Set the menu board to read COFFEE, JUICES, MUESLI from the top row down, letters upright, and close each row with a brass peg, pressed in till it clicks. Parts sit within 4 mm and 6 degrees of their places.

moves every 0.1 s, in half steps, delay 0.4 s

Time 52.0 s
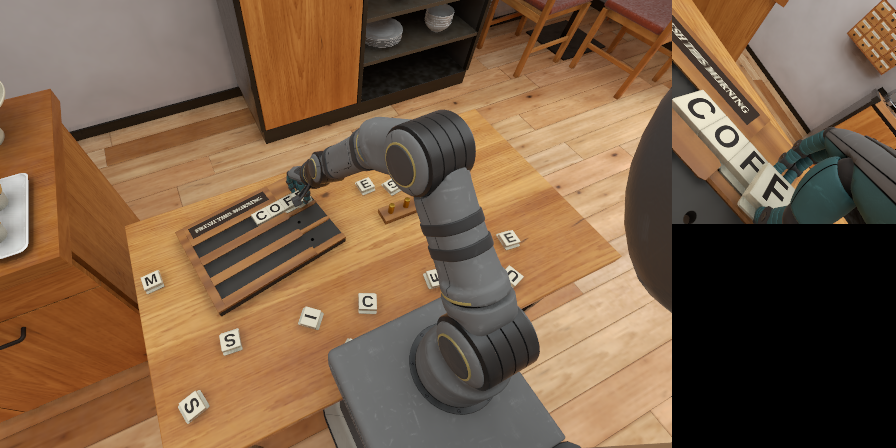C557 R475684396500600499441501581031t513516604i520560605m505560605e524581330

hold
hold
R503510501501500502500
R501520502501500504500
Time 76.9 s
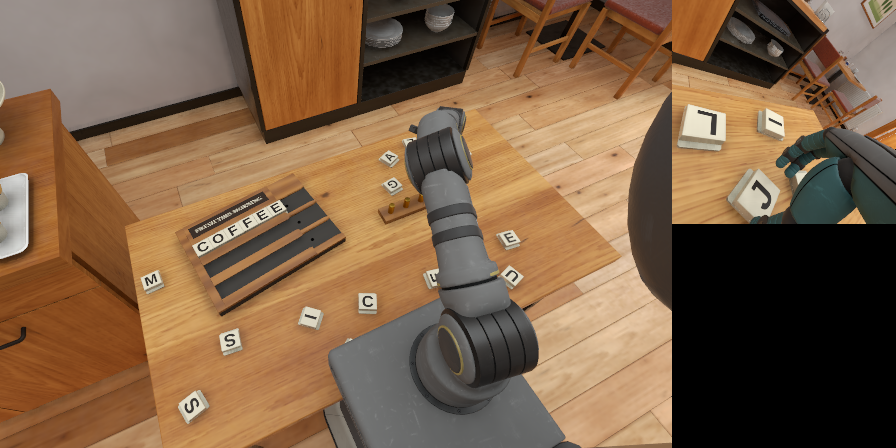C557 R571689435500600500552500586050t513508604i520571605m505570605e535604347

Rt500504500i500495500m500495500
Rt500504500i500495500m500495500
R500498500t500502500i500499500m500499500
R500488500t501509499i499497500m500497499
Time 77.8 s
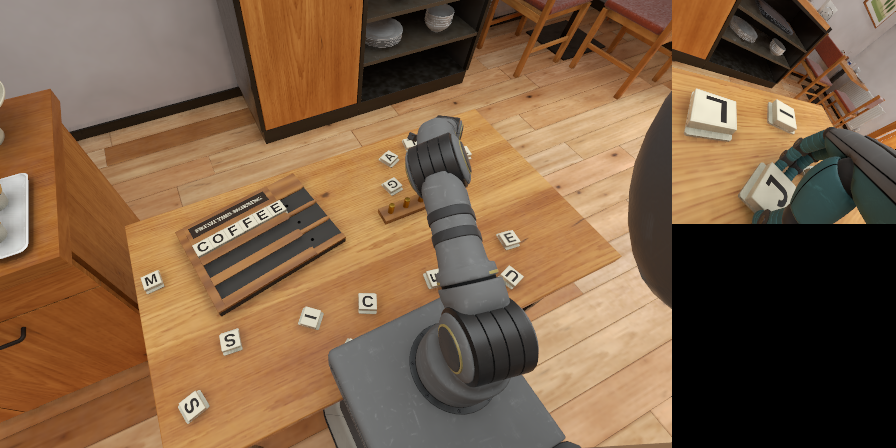C557 R572694436500600500551500586037t513514604i520564605m505564605e536608348

R387480435500514500500
R381492431500516500500
R379496431499516498500
R381500431497516499500
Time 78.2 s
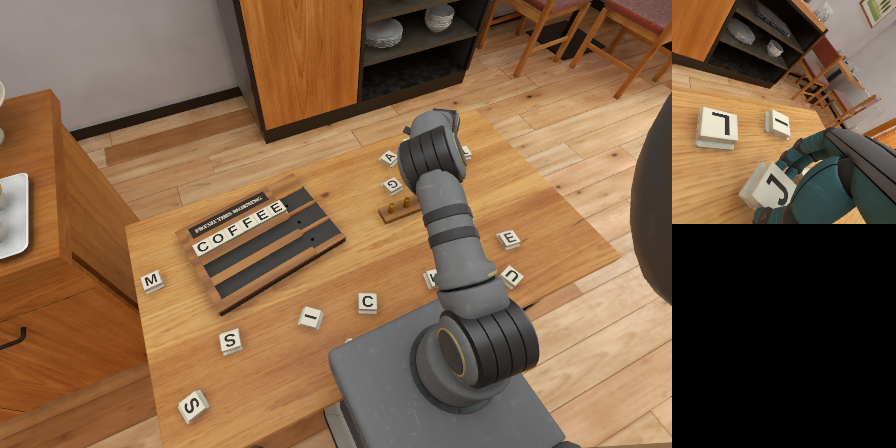C557 R566687433500600500553500585035t513516604i520563605m506563605e530602345

R379500431497516499500
R381500431498516501500
R379498431500516500500
R381500431500516500500
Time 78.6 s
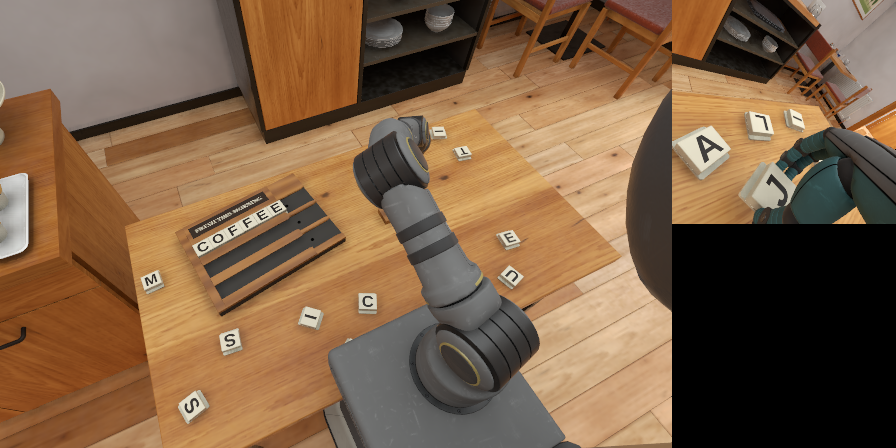C557 R548685422500600501560500580035t513515604i520563605m506563605e513597335

R380500433500516500500
R382500433499516498500
R380500433500516500500e452532421
R382500433500516500500e459534425
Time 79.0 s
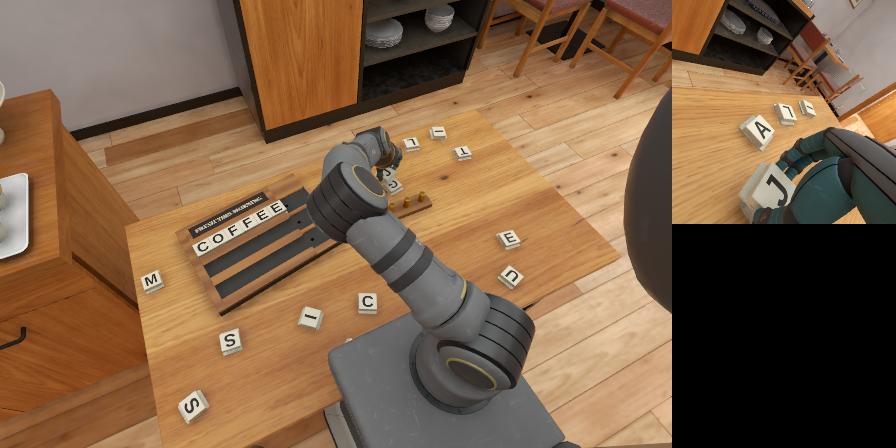C557 R528685411500600500567500574035t513515605i520563605m506563605e498599322

R382500433498516501500e467532431
R381500431498516501500
R382498433498516501500
R384500434498516501500
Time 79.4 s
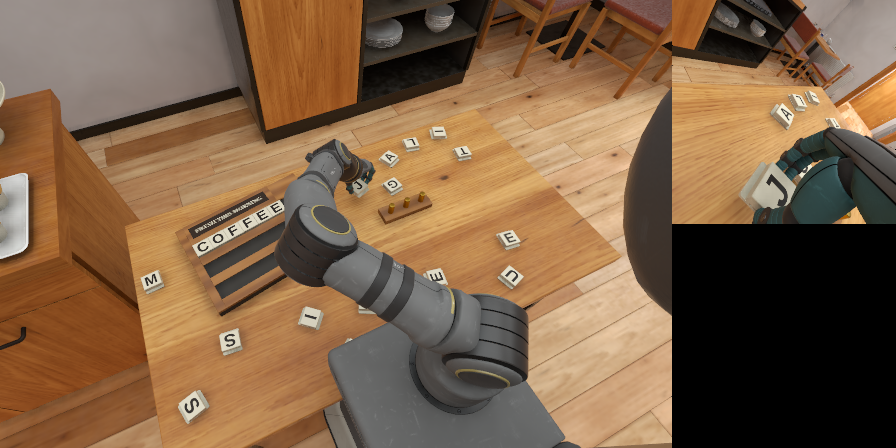C557 R509685400500600501573499568035t513515605i520563605m506563605e488604309

R405502446498512501500
R428506460500510500500
R460506475
R482504489
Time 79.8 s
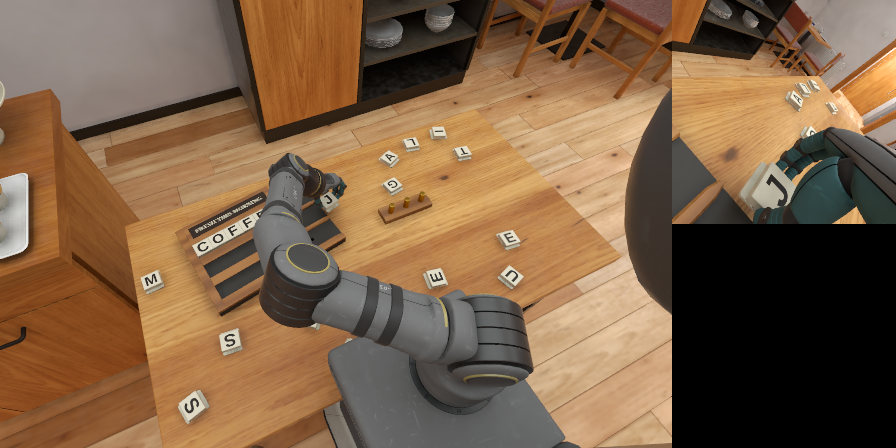C557 R489685389500600501579500561035t513515605i520563605m506563605e484609298

R495500497498500501500
hold
hold
hold
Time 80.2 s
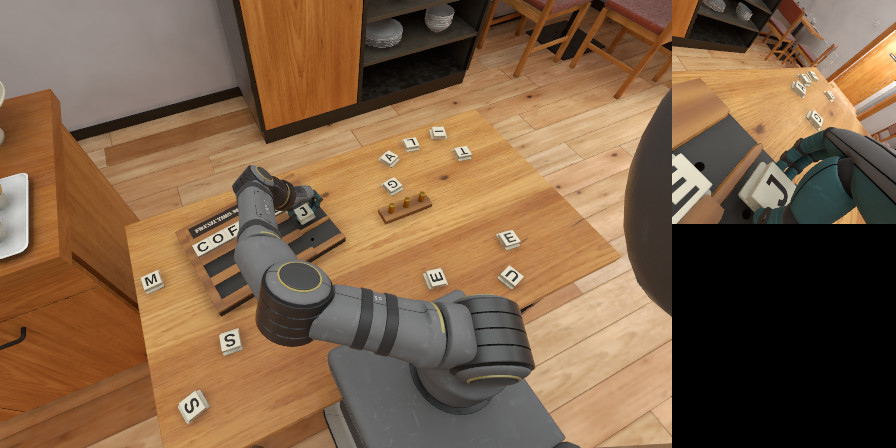C557 R476685381500600501583499556035t513515605i520563605m506563605e482612294

hold
hold
R503500501
hold
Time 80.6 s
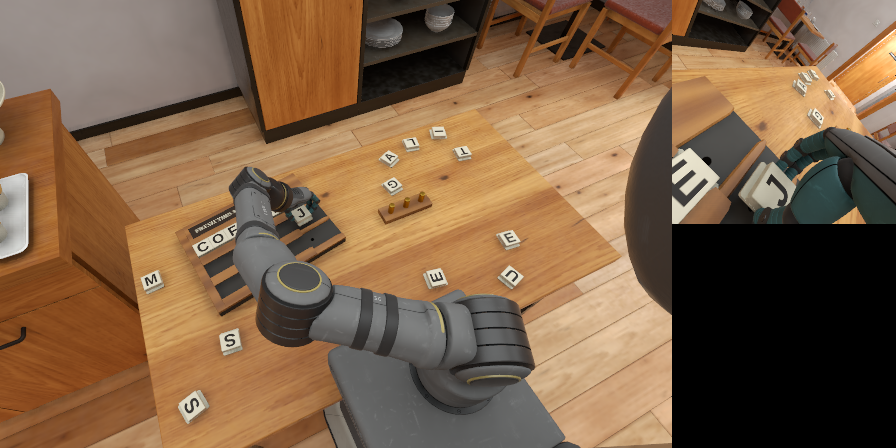C557 R475685380500600500583500556035t513515605i520563605m506563605e482612294

hold
R505510503i500493499m499492498
R505520503
R504526501
R503524501t500513497i500494499m500494498
R500518500t500504500i500498500m500498500
Rt500499500i500501500m500501500
R500504500t500499500m500501500
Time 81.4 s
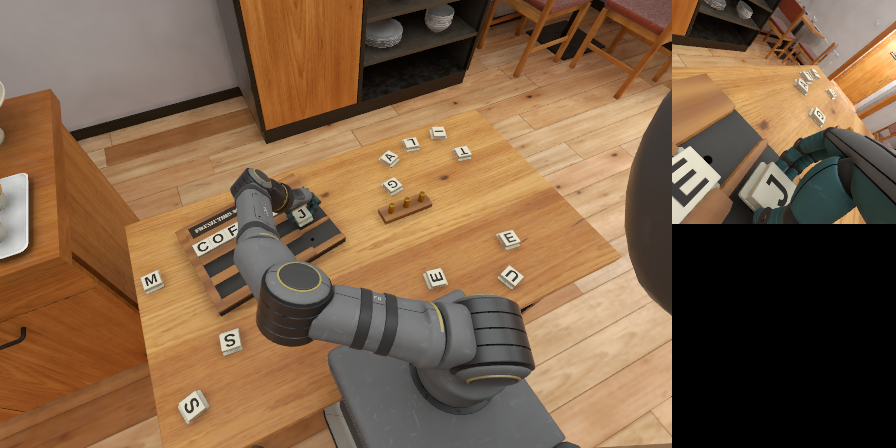C557 R476687381500600500583500556035t513515605i520563605m505563605e482613295

Rt500499500i500502500m500502500
Rt500498500i500503500m500502500
Rt500495500i500505500m500505500
Rt500496500m500504500
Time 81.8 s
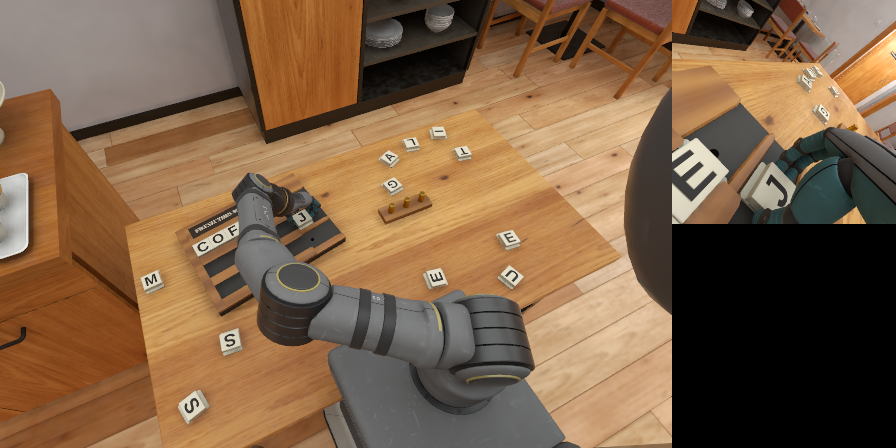C557 R475690381500600500583500556038t513514605i520564605m505564605e482615295

Ri500502500
R503492501t501500500
R503480501t500501500
R513472496
R533470485500504500500
